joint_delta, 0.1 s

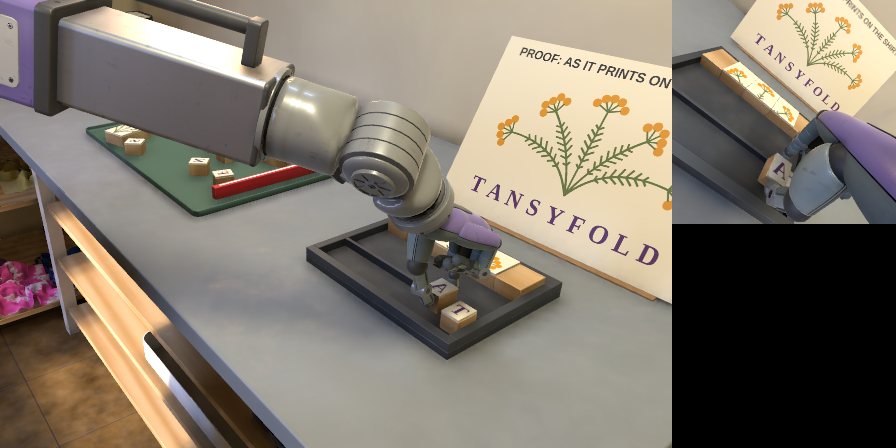R joints 50 77 165 36 -57 -66, 568 -465 50, 2 1 -100, 100 2 3, 9, tips 16 27 122, 15 69 123, 7 33 70, -8 29 64, -17 31 57. Torso joints 710. Base. Camera 99 -868 443, 55 70 -46, 79 -61 2

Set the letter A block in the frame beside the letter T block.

R500490503504508493491t501511497i501489498m500500500r500500498l501500501 B500500500
